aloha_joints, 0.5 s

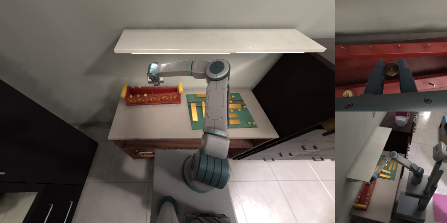R joints 16 67 71 93 82 -62 78, 678 239 172, 50 2 -87, 6 -100 1, 20. Torso joints 535. Base. Camera -5 151 775, 57 0 -82, 1 -100 0
[0.284, 1.164, 1.232, 1.617, 1.439, -1.078, 1.359, 0.18, 0.535, 0.000, 0.000, 0.000]

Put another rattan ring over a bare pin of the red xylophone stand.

[0.024, 1.271, 1.201, 1.314, 1.437, -1.126, 1.310, 0.15, 0.535, 0.000, 0.000, 0.000]
